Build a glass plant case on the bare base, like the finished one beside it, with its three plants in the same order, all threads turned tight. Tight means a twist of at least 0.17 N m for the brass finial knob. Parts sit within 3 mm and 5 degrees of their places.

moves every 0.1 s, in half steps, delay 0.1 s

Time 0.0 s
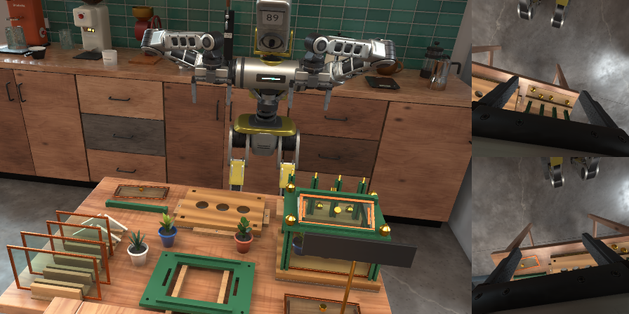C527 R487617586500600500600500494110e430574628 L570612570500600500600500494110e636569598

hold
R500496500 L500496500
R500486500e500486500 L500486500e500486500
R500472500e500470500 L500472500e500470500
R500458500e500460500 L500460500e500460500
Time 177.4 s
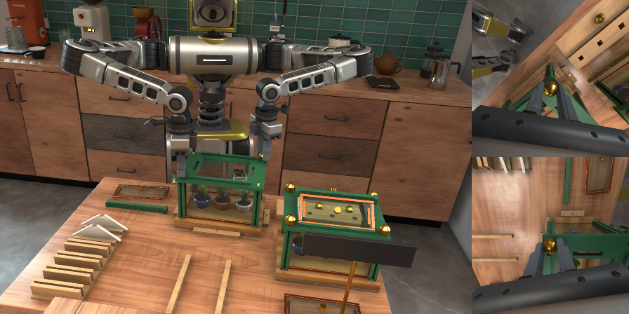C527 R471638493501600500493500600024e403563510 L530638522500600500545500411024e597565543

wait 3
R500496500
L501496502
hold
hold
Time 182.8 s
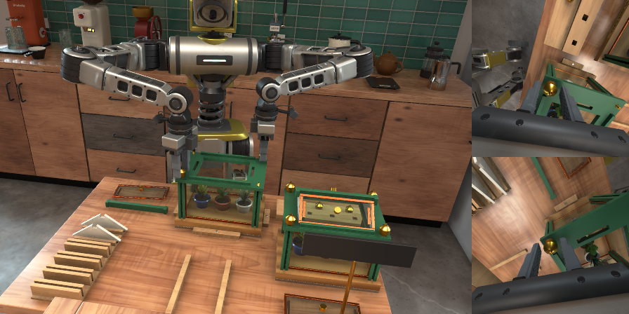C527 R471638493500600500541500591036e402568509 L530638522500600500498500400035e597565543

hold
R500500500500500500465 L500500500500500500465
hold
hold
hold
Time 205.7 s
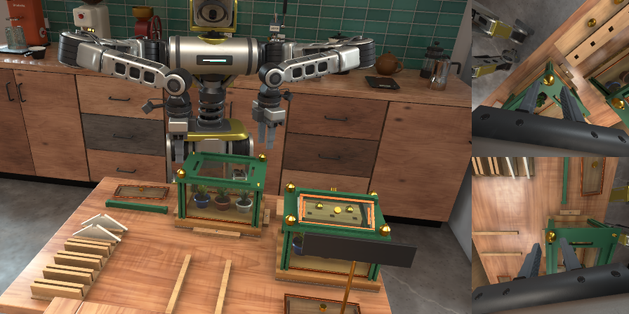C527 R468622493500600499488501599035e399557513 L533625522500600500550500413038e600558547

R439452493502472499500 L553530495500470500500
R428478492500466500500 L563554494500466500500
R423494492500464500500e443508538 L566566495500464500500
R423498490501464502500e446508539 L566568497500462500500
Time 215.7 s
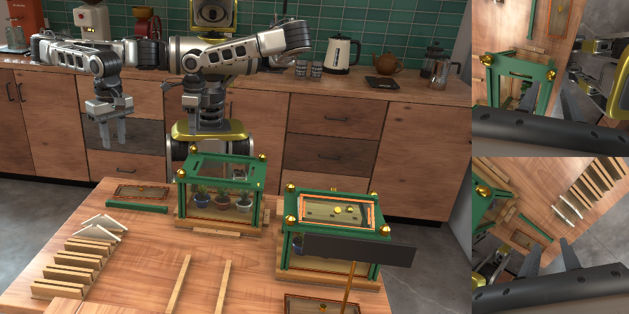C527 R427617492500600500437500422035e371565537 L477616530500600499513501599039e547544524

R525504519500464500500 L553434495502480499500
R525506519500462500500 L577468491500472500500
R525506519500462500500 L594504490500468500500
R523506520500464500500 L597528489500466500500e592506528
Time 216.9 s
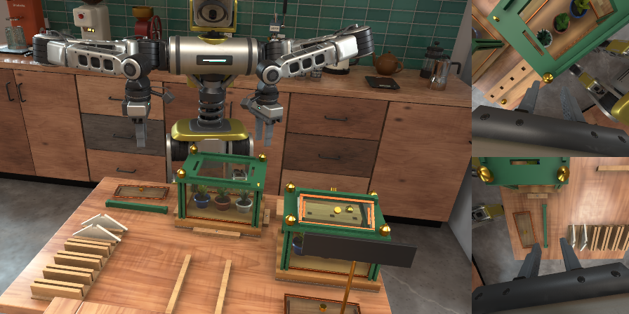C527 R443621505500600500515500401035e376563530 L535628523500600500445500583039e599553549

R525506519500462500500 L598544490500466500500e554536568
R525506519500464500500 L597544489499466498500e545530565
R523506518500464500500 L595544487499466498500e537536561
R523506518500464500500 L595544489500466500500e534548563
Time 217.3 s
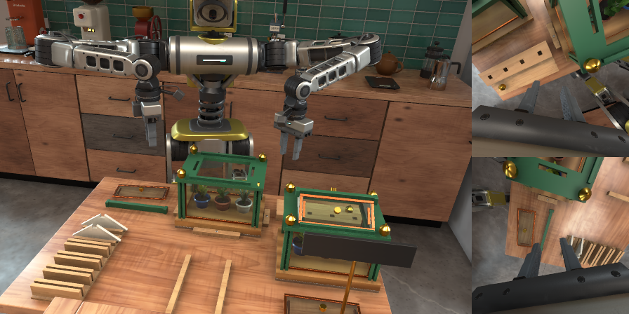C527 R449622509500600499546499411035e379563527 L558639520499600500423499564039e610561563

R523506520500464500500 L598544490500466500500
R525504519500464500500 L598544490499466498500
R523506520500464500500 L597544489499466498500
R523506520500464500500 L597544487500466500500e510528535
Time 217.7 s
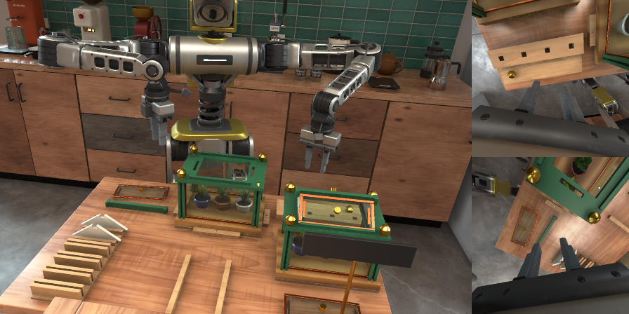C527 R454623513500600499565499424035e382563523 L577647518500600500411500545039e615569575

R525506519500462500500 L597544489500464500500
R525506519502462499500 L594548490499466498500
R523506520502464499500 L587552490499470498500
R523506520500464500500e526490483 L567560492500476500500
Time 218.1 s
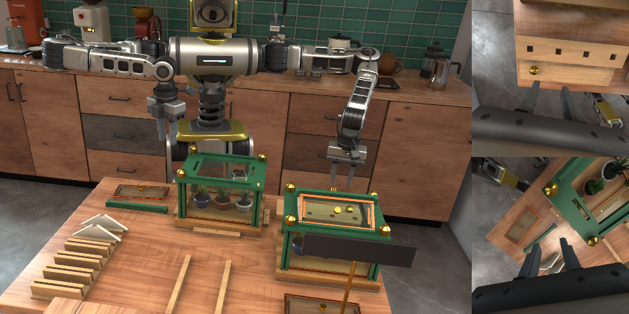C527 R459624517500600500584500446035e387564519 L597658516500600500402499521039e616573579

R525506519500464500500e523492482 L545566496500484500500
R523506520500464500500 L525556498499492498500e494518483
R523506520500464500500 L509540497e496518489
R523506520500462500500 L502522499e499512496
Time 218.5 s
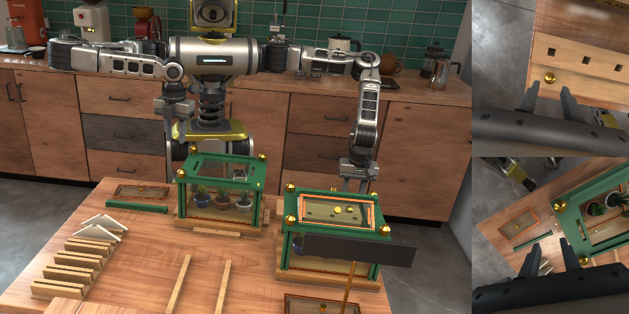C527 R464626521500600500596500471035e393563515 L604670515500600501401500514039e615577575

R525506519500462500500
R523506520500464500500
R523506520500464500500
R525506519500464500500
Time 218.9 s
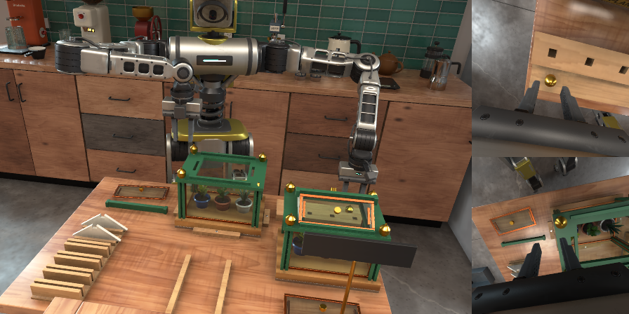C527 R470627525500600500600500498035e399563511 L604671515500600500401500514039e615577575

R525506519500464500500
R522504516499466498500
R518504515499472498500
R513504513500478500500
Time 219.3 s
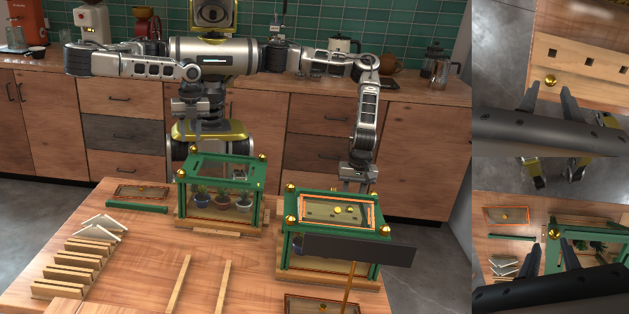C527 R475628529501600500597499523035e406564508 L604671515500600500401500514039e615577575

R509504508500486500500
R505502503500494500500
hold
hold
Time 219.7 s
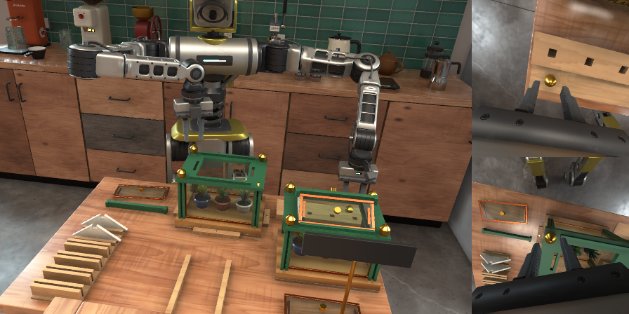C527 R476629530501600500595500530035e408565508 L604670515500600500401500514039e615577575

R500510500e502498499 L500512500500498500500
R500522500501500502500 L500524500
R502532499 L500532500
R500538500 L500536500
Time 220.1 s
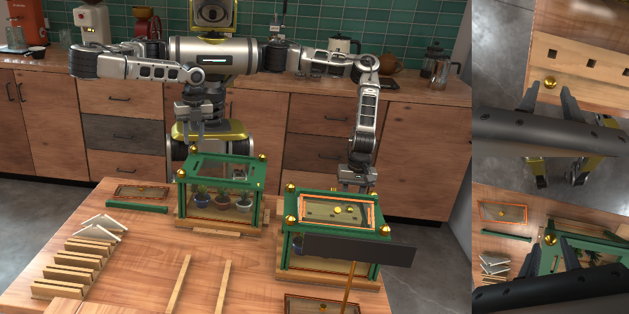C527 R476633530500600500595500530035e409566507 L604675515500600500401500513039e614578573

R500532500 L500530500
R500522500 L500520500
hold
L500502500
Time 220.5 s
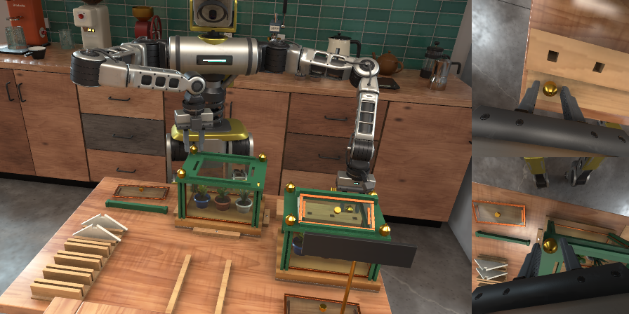C527 R476638530500600500595500530035e409569507 L604679515500600500401500513039e614580571

hold
hold
L500500500500500500462
hold
hold
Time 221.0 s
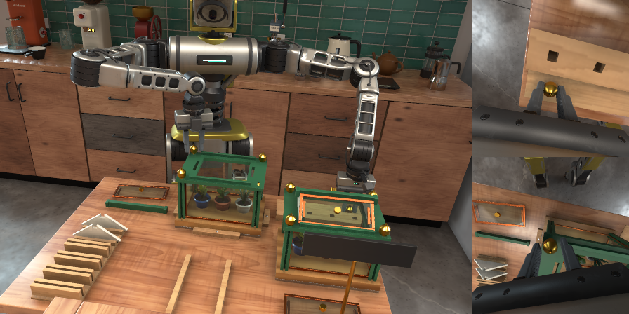C527 R476638530500600500595500530035e409569507 L604679515500600500401500513024e614580571

hold
L500490500
L500472500
L495448497498498501500
L488428496500494500500
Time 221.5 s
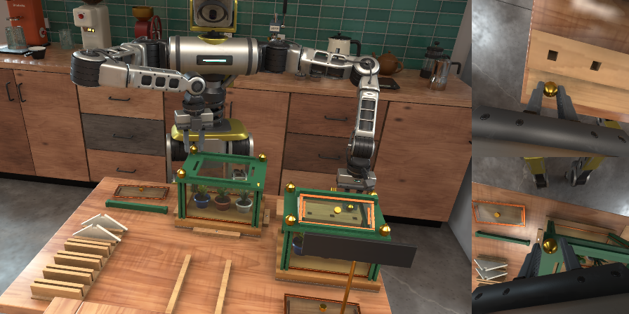C527 R476638530500600500595500530035e409569507 L603672515500600500401500512024e615578574

L475416489500490500500
L461416484500486500500
L444424479500480500500
L430434473503474501500
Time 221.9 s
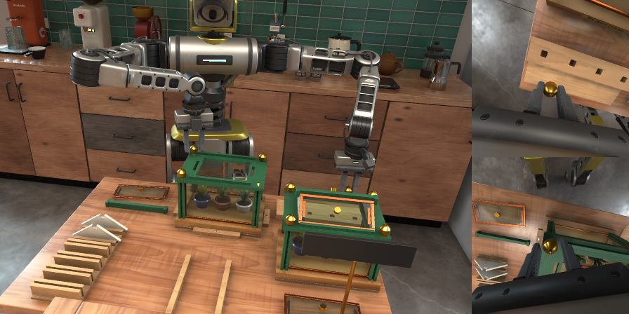C527 R476638530500600500595500530035e409569507 L596656511500600499400500502024e615574576

L418444468503468501500e487476454
L411452467500466500500
L408458465500464500500
L408460465500464500500
